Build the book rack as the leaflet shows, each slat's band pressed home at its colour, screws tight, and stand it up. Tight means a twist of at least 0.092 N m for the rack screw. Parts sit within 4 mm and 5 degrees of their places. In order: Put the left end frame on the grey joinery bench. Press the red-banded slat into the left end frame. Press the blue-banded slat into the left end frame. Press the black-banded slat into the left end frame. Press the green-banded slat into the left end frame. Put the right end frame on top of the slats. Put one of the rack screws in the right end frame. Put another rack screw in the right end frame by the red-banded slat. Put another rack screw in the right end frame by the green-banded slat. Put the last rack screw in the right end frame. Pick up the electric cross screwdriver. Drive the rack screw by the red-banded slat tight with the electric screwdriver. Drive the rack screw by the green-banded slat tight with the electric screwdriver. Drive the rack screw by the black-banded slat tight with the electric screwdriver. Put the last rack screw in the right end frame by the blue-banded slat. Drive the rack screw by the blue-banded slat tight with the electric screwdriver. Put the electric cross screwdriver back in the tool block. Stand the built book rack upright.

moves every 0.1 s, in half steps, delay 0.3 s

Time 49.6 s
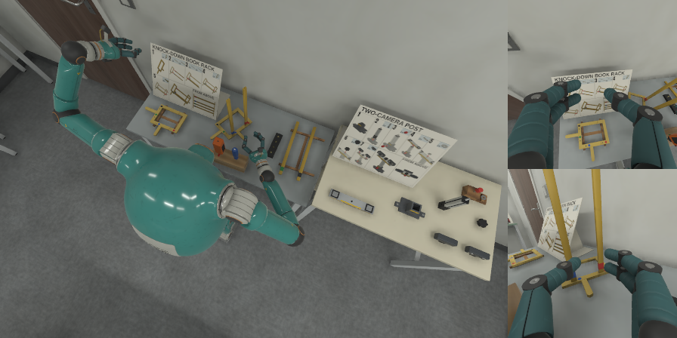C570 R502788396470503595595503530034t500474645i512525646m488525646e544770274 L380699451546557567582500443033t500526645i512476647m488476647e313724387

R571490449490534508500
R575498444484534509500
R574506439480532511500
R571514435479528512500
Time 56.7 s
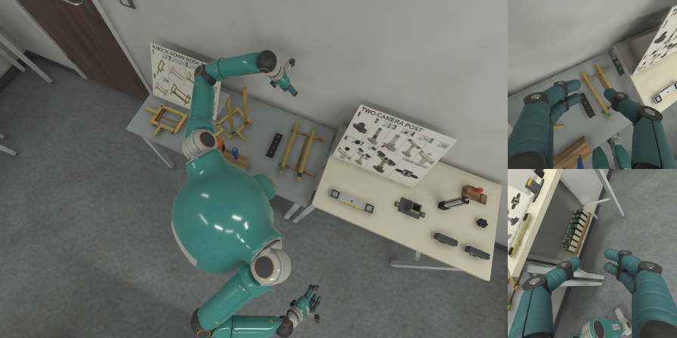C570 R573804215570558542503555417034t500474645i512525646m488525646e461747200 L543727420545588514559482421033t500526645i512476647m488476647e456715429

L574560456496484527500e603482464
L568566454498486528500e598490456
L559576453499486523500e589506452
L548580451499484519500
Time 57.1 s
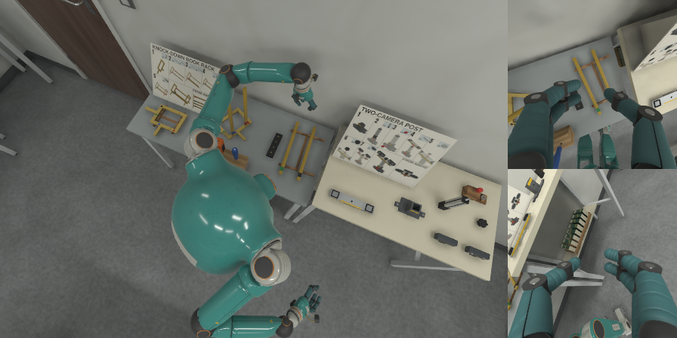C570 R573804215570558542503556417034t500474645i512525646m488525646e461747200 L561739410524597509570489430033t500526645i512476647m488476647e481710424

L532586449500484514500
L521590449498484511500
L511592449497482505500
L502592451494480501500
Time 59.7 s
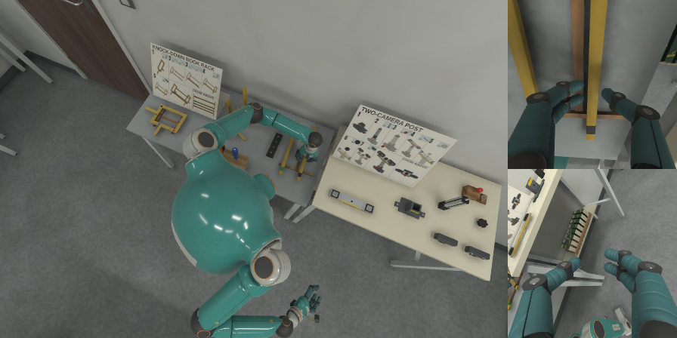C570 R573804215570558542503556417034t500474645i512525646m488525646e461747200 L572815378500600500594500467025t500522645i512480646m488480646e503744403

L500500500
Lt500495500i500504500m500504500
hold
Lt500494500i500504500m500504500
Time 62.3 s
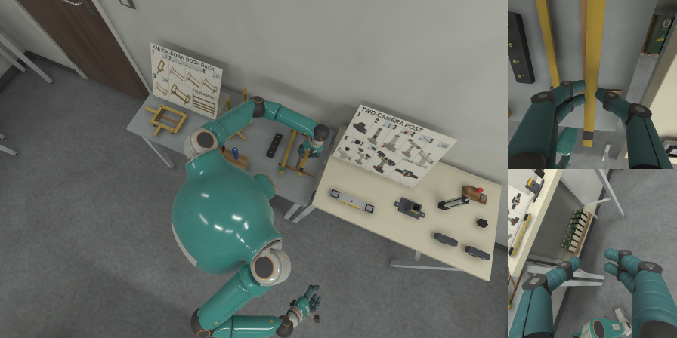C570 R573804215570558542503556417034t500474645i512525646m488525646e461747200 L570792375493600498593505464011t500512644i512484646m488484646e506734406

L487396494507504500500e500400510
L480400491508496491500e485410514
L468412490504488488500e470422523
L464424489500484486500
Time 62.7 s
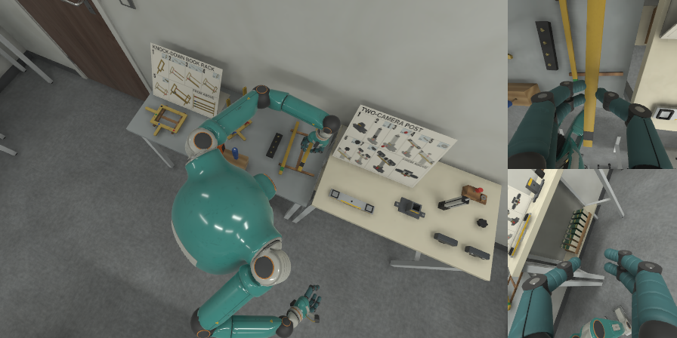C570 R573804215570558542503556417034t500474645i512525646m488525646e461747200 L568769373486599500589513456011t500512644i512484646m488484646e510715406

L469444488496486488500
L479458485495492489500
L490480490496496495500
hold
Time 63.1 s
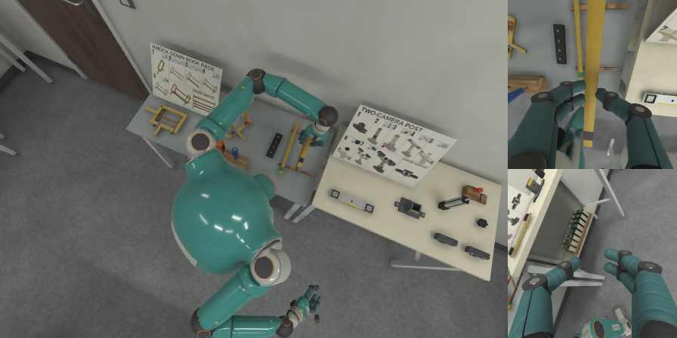C570 R573804215570558542503556417034t500474645i512525646m488525646e461747200 L562749371495600503593506464011t500512644i512484646m488484646e504698411

Lt500471483m500527486
hold
B500500501
B500499508
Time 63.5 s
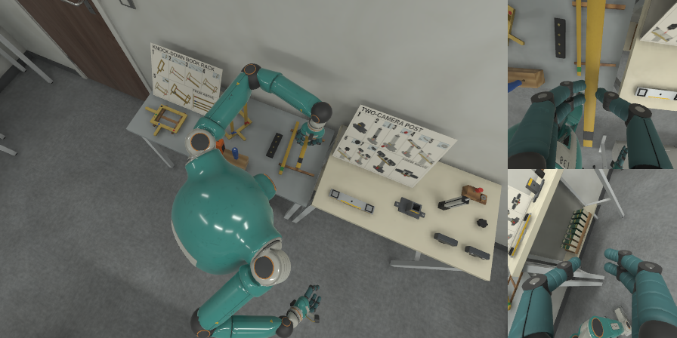C570 R573804215570558542503556417034t500474645i512525646m488525646e461747200 L560743369500600500595500467011t500512644i512484646m488484646e501695413

B501497520
B503494534
B504492548
B504490558
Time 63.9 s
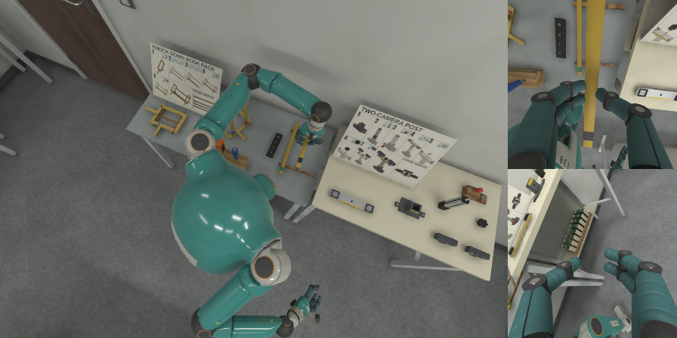C570 R573804216570558542504556417034t500474645i512525646m488525646e462747200 L559743369499600500595501468011t500512644i512484646m488484646e500695413

B505489565
B505489569
B505489571
B505488570
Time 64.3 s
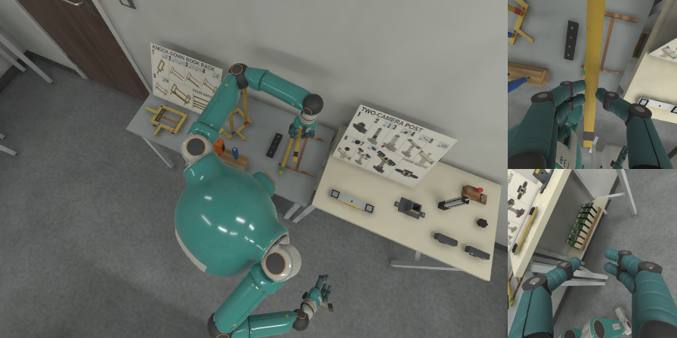C570 R586804228563558552516556418034t500474645i512525646m488525646e478747196 L551744378499600500598501482011t500512644i512484646m488484646e487696413

B505489566
B505490558
B504492548
B502494536
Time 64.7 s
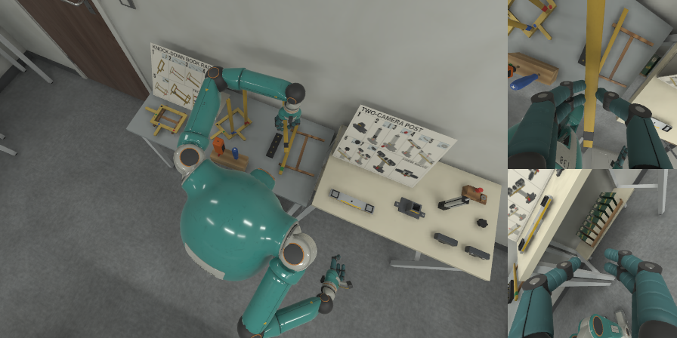C570 R603804250550558564533556424034t500474645i512525646m488525646e504747195 L536743389500600500600500503011t500512644i512484646m488484646e466696409

B501497522
hold
hold
hold
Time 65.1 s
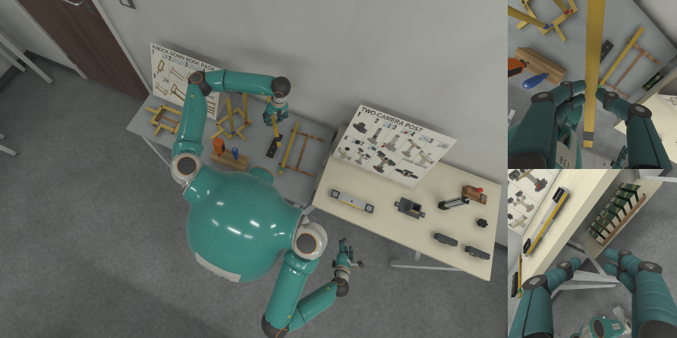C570 R612804267540558571544556429034t500474645i512525646m488525646e522747198 L525744394500600500598501518011t500512644i512484646m488484646e452696404

hold
hold
L503492499500502493500
L507482500500506483500
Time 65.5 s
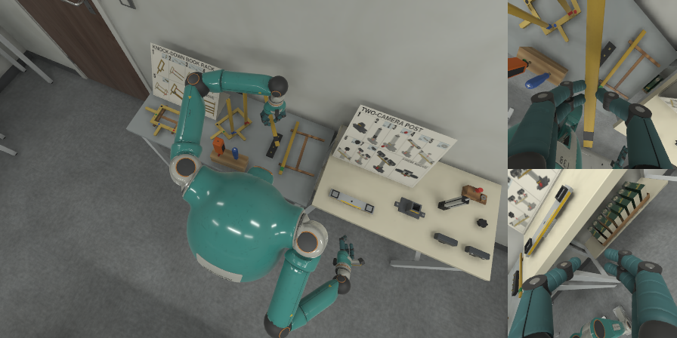C570 R612804269539558571545556430034t500474645i512525646m488525646e524747199 L523744395500600500598501520011t500512644i512484646m488484646e450696403

L509474501500508476500
L511470502499510470500
L513466502499512466500t500472484i500527486m500528486
L514466500499512466500
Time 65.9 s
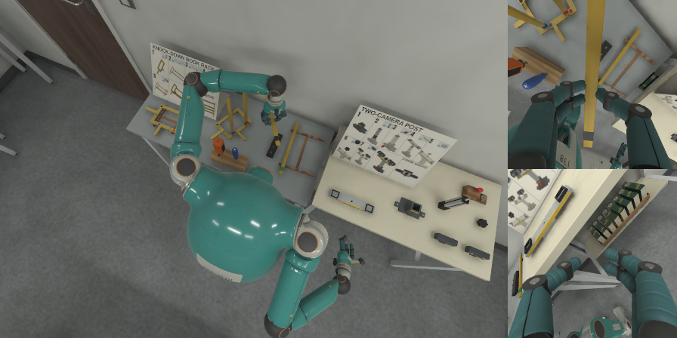C570 R612804269539558571545556430034t500474645i512525646m488525646e524747199 L524742395506600500598495518011t500512644i512484646m488484646e448695403

L513464499499512466500
L512466501498512464500
L509466501498510464500
L506464502499510466500
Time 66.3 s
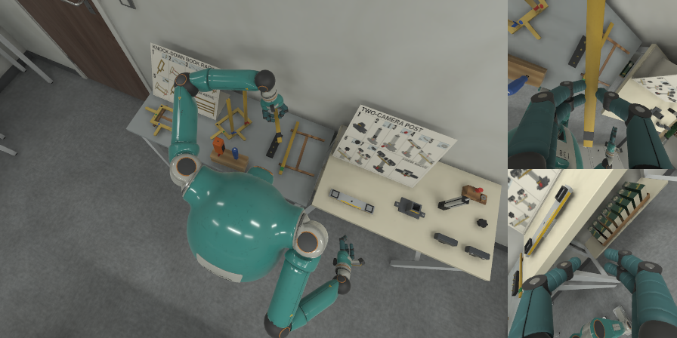C570 R612804269539558571545556430034t500474645i512525646m488525646e524747199 L528734395529596498595471510011t500513644i512484646m488484646e439697403

L506458502502512465500
L504452501502512465500
L499446502502512465500
L494446501502512465500
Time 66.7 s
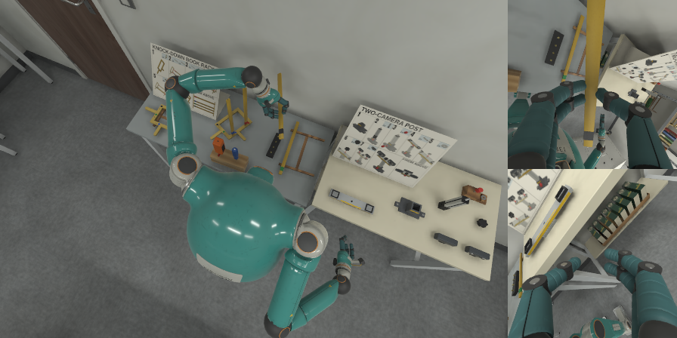C570 R612804269539558571545556430034t500474645i512525646m488525646e524747199 L530726395553584494585447502011t500513645i512484646m488484646e429701403

L488450504505512465500
L484452506505512465500
L473448511510510468500
L460446519516506470500
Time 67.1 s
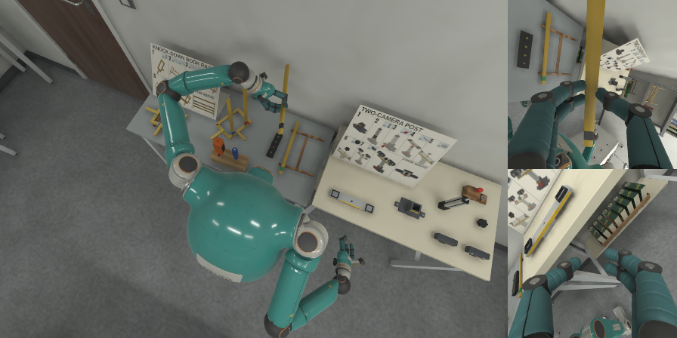C570 R612804269539558571545556430034t500474645i512525646m488525646e524747199 L531714395573568490567426493011t500513645i512484646m488484646e420705401

L449460528522500471500
L444482539526494477500
L443502548526490479500
L442514552526486479500e423520447
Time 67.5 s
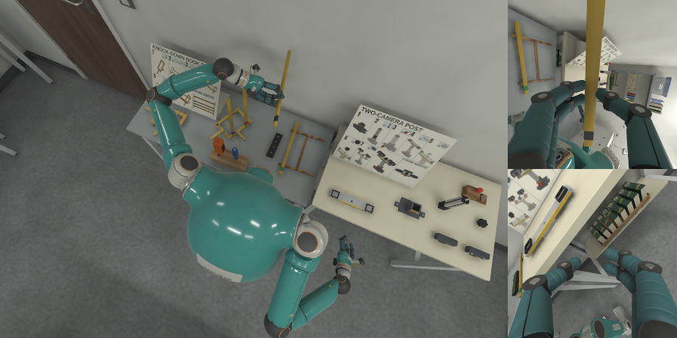C570 R612804269539558571545556430034t500474645i512525646m488525646e524747199 L525702398587548490546413482011t500513645i512484646m488484646e409710397

L440526556527484482500
L439532557527482485500
L440538556528478488500
L441544554526478491500
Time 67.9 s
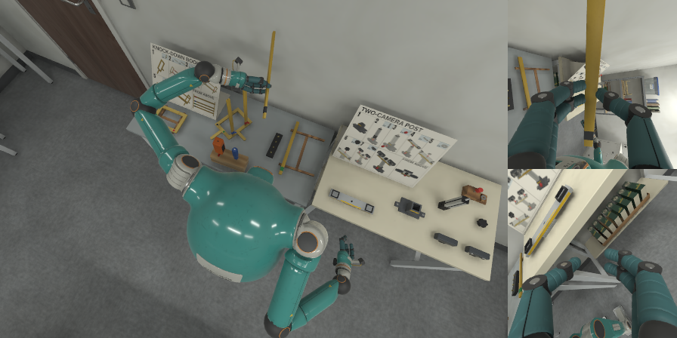C570 R612804269539558571545556430034t500474645i512525646m488525646e524747199 L512701408594534505533412467011t500513645i512484646m488484646e393714387

L442546550527478492500
L446544543526478494500
L466528525517486497500
hold
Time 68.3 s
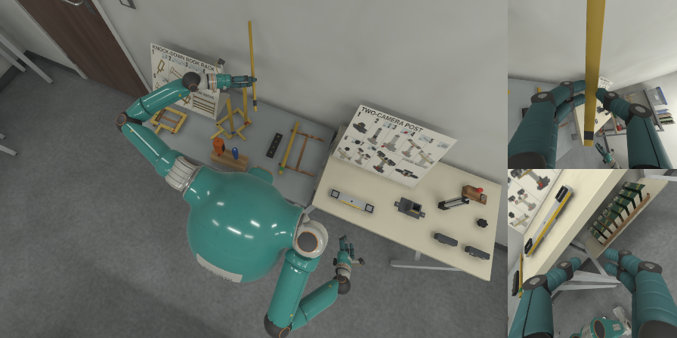C570 R612804269539558572545556430034t500474645i512525646m488525646e524747199 L498709421594522525531417453011t500513645i512484646m488484646e380719374

hold
hold
L475524515512492501500
L449548528524482500500
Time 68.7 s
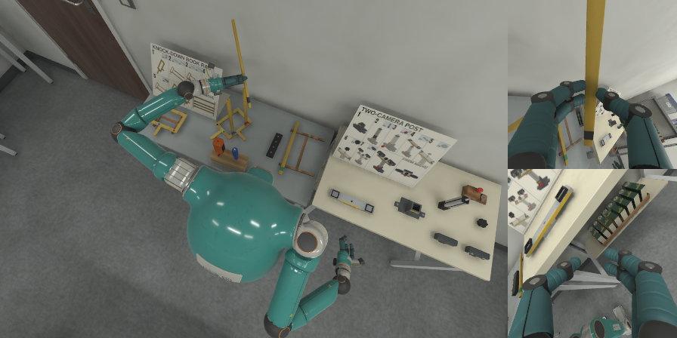C570 R612804269539558571545556430034t500474645i512525646m488525646e524747199 L490715427592515537534423446011t500513645i512484646m488484646e375723367

L443556526528480502500
L446556521530480506500
L450562516532480507500
L452566510530482509500
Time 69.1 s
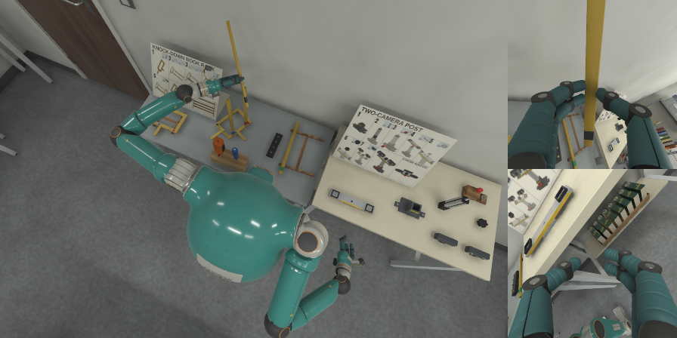C570 R612804269539558571545556430034t500474645i512525646m488525646e524747199 L485720430589512544538428442011t500513645i512484646m488484646e373727363

L451572505531484512500
L452576499530488516500
L457586492529490518500
L459590486529492518500
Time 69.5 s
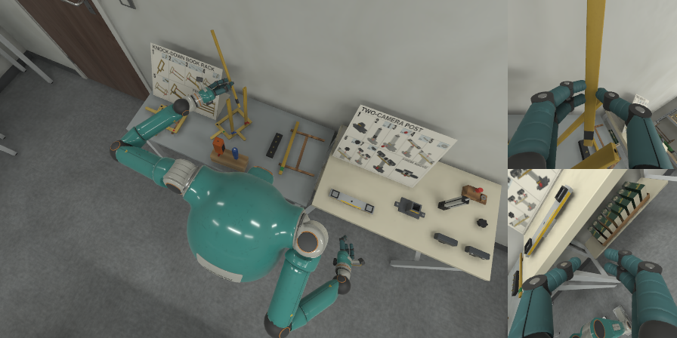C570 R612804269539558571545556430034t500474645i512525646m488525646e524747199 L473733434581504558551446433011t500513645i512484646m488484646e370738351

L461594483528494519500
L465594481526496523500
L470590480526498523500t500472485i500527486m500528485
L473584479524500521500
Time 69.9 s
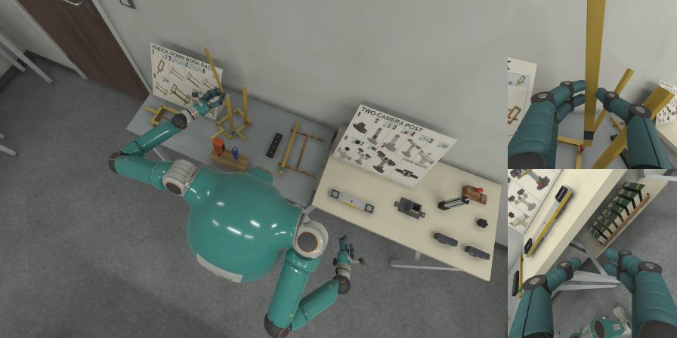C570 R612804269539558571545556430034t500474645i512525646m488525646e524747199 L463752432576500565562469428011t500513645i512484646m488484646e367742341

L479572485514500515500
L487560491507500507500
L493550495
L498542499
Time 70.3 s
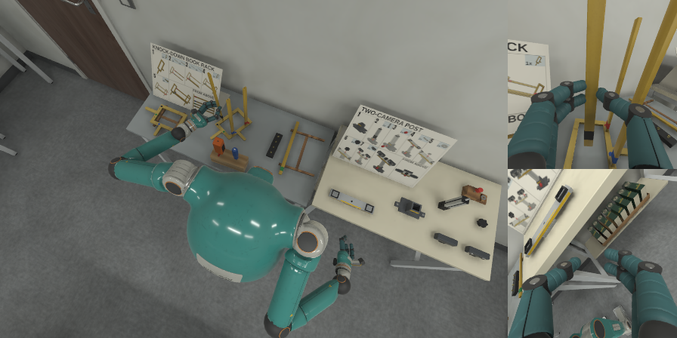C570 R612804269539558571545556430034t500474645i512525646m488525646e524747199 L456772428575500566566495425011t500513645i512485646m488485646e367744337

L500522500
L500508500
hold
hold
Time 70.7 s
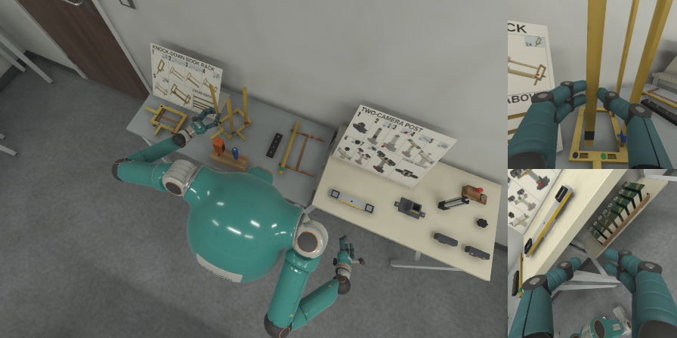C570 R612804269539558571545556430034t500474645i512525646m488525646e524747199 L454784426575500566566500425011t500514645i512485645m488485645e369748337

hold
L491508503502502501500
L481518506502504501500
L487514505
hold
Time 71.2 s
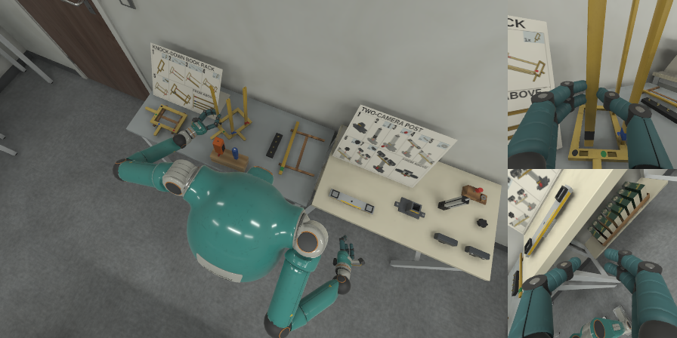C570 R612804269539558571545556430034t500474645i512525646m488525646e524747199 L454785426575500566566500425011t500514645i512485645m488485645e369749337

hold
Lt500470483i500525487
hold
hold
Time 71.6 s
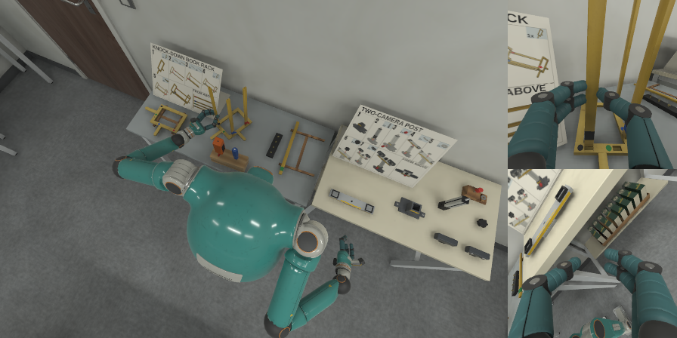C570 R612804269539558571545556430034t500474645i512525646m488525646e524747199 L452787427576500565565500424011t500514645i512485645m488485645e369747339

L500510500
L500516500
L500512500
hold
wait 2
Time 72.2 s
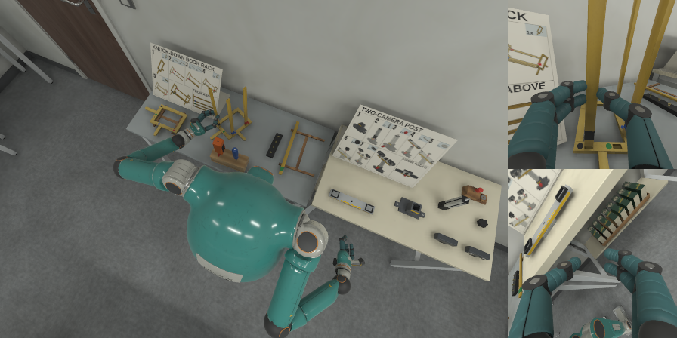C570 R612804269539558571545556430034t500474645i512525646m488525646e524747199 L452789427576500565565500424011t500514645i512485645m488485645e370748339

L500504500
L500512500
L500518500
L500522500
L498522499
